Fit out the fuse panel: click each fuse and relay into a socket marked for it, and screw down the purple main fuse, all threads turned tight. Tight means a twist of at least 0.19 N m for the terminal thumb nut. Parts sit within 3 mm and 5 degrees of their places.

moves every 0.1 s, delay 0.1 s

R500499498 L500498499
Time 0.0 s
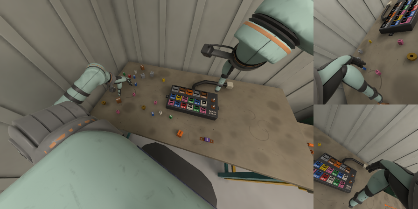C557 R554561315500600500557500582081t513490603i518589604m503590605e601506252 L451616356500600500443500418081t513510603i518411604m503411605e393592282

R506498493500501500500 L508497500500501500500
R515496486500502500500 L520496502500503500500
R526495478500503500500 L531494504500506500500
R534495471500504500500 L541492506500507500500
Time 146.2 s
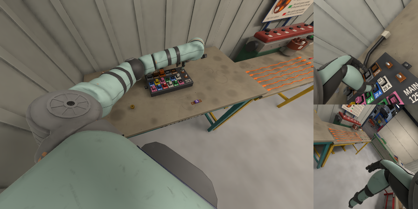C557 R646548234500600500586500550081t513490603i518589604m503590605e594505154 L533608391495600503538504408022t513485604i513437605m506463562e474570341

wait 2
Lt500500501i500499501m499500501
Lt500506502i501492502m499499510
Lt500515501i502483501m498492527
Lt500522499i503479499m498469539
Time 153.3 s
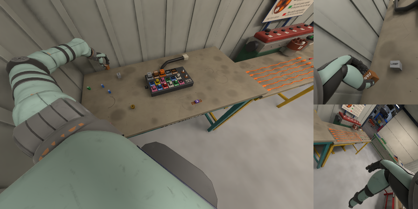C557 R646548234500600500586500550081t513490603i518589604m503590605e595506155 L410614409499600500468500405019t513478604i517447605m503446605e397551318

L553493498500492499500
L552493497500492499500
L552493498500492499500
L552493498500492499500
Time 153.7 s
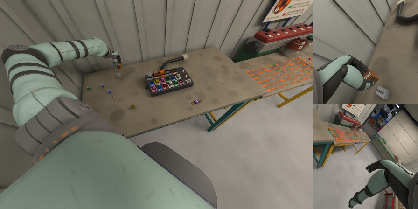C557 R646548234500600500586500550081t513490603i518589604m503590605e595506155 L434612409500600500480500402019t513478604i517447605m503446605e400546322

L552493498500492499500
L552494498500492500500
L552495498500492500500
L552496498500492499500
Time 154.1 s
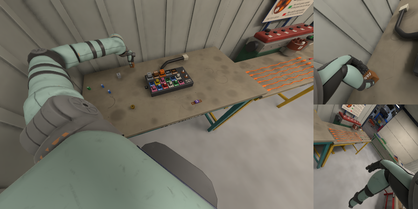C557 R646548234500600500586500550081t513490603i518589604m503590605e595506155 L457610408500600500492500400019t513478604i517447605m503446605e408553329

L552498497500492499500
L552498497500492500500
L552498497500492500500
L551498497500492500500
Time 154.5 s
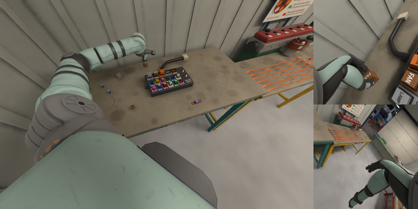C557 R646548234500600500586500550081t513490603i518589604m503590605e595506154 L480610408500600500505500400019t513478604i517447605m503446605e423562337

L551498498501492500500
L552499498501492500500
L552499497500492500500
L549499497500492500500
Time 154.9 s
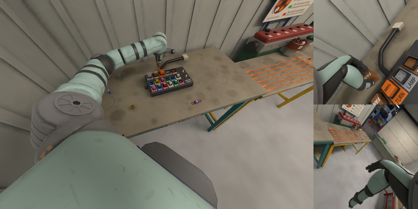C557 R646548234500600500586500550081t513490603i518589604m503590605e594506154 L504610407500600500517500402019t513478604i517447605m503446605e445567343

L543500497501493500500
L535503498501495499500
L525507498500496499500
L514506499
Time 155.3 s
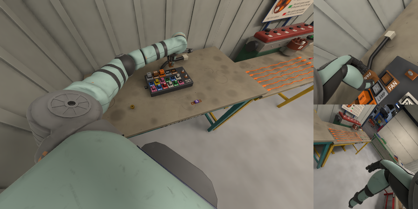C557 R646548234500600500586500550081t513490603i518589604m503590605e594505154 L523611407500600500528500404019t513478604i517447605m503446605e466567343

L505502499501499500500
hold
hold
hold
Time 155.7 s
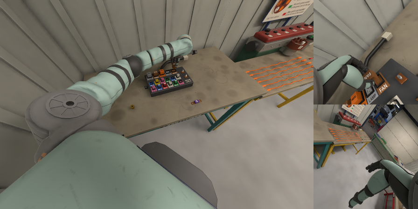C557 R646548234500600500586500550081t513490603i518589604m503590605e594505154 L528613406500600500530500405019t513478604i517447605m503446605e472568342

L498505501500501500500
L497510501500502500500
L497510500
L498508500
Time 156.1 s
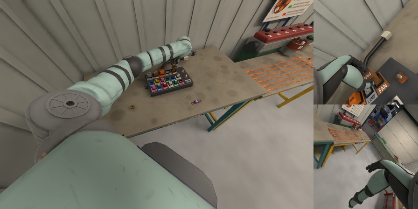C557 R646548234500600500586500550081t513490603i518589604m503590605e594506154 L527615407500600500529500404019t513478604i517447605m503446605e472569342

L499506500
L499504499
L499504499
L499505500m501506498
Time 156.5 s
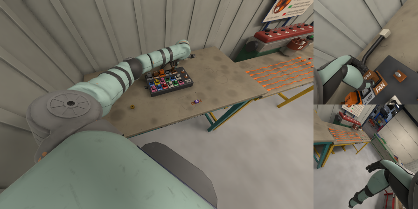C557 R646548234500600500586500550081t513490603i518589604m503590605e594506154 L527619407500600500529500404019t513478604i517447605m503446605e472570341

L499504500
hold
hold
Lt503467485i499521491m500510496
L498503500t506457474i499529485m500515494
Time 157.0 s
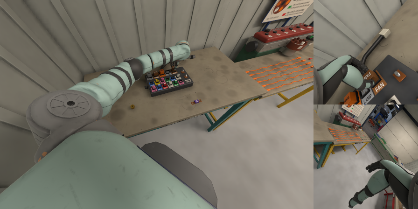C557 R646548234500600500586500550081t513490603i518589604m503590605e594506155 L528619408500600500529500404018t513478604i517447605m504446605e473570342

L498507500t506456473i499529484m500515493
L498511500i499530484m501516493
L498513500
L498516500i498531483
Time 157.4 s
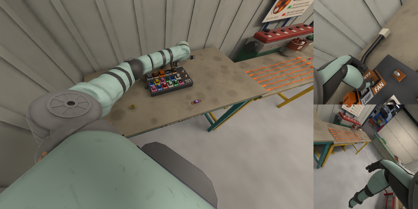C557 R646548234500600500586500550081t513490603i518589604m503590605e594506156 L528620408500600501529501404017t513476604i518447605m504446605e473571342

hold
hold
L499506501
L499500501
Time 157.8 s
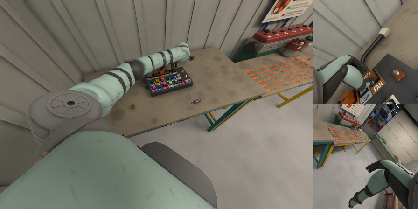C557 R646548234500600500586500550081t513490603i518589604m503590605e595506156 L528621408500600501529501404017t513476604i518447605m506446605e474571342

L499499501
hold
hold
Lt504464483i498523490m499512495
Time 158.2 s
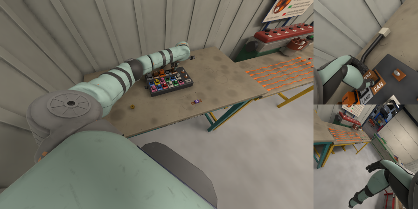C557 R646548234500600500586500550081t513490603i518589604m503590605e595506155 L527621407500600500529500404017t513477604i518448605m506447605e473571341

Lt501487496i499508497m499504498
Lt500501500i499500500m501500500
Lt500501500i500499500m501499500
Lt500501500i500498500m501498500
L499499499t500501500i500498500m500498500
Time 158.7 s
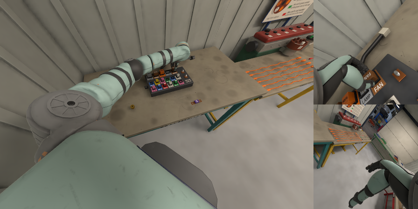C557 R646548234500600500586500550081t513490603i518589604m503590605e594506155 L527621407500600500529500404021t513480604i518446605m506446605e473571341

Lt500505500i500494500m500494500
Lt500510500i500489500m499489500
Li500489500m498489500
Lt500505500m498493500
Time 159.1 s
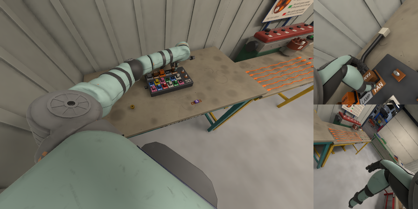C557 R646548234500600500586500550081t513490603i518589604m503590605e594506154 L527621407500600500529500404036t513486604i518438605m506437605e472571341

hold
hold
L498497499
L497486499e496493504
L493476499500502500500e488489506
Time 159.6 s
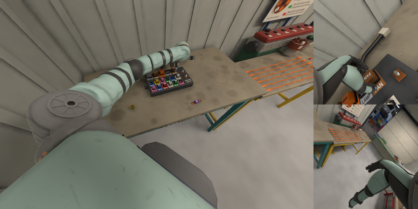C557 R646548234500600500586500550081t513490603i518589604m503590605e594505154 L527621407500600500529500404044t512490604i518433605m504433605e472571341

L479476499500508500500
L465482499500515500500
L456490499499518499500
L452496499499518500500
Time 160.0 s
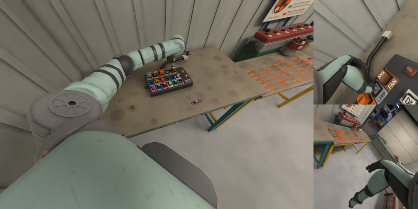C557 R646548234500600500586500550081t513490603i518589604m503590605e594506154 L519612407500600501517501401044t512490604i518433605m504433605e458568344

L452499499500519500500
L453499499500519500500
L454499498499518500500
L454499498499518500500
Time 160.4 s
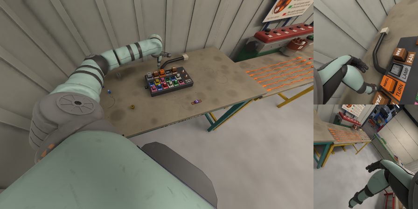C557 R646548234500600500586500550081t513490603i518589604m503590605e595506154 L499611406500600501488501401044t512490604i518433605m504433605e434565341

L454498499500518500500
L454499499500518500500
L453500498499518500500
L453501498499519500500
